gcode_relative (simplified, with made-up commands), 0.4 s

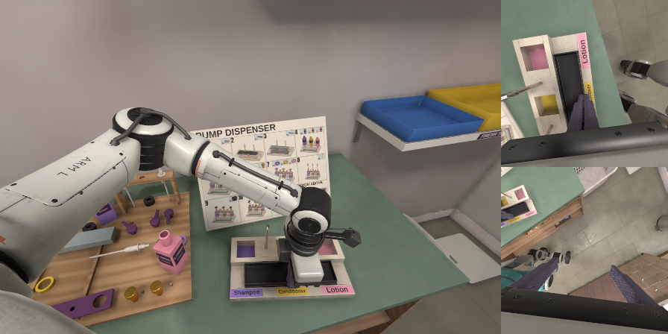R 297 -412 387, 0 0 -100, 0 -100 0, 128. L 407 51 41, 0 0 -100, -88 -47 0, 2. Base. Head 26 38. Camera 148 38 577, 71 34 -62, 44 -90 0

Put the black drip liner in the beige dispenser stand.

T2 G91 G1 X0.3 Y-0.7 Z-7.8 A0.0 B0.0 C0.0 S0.0
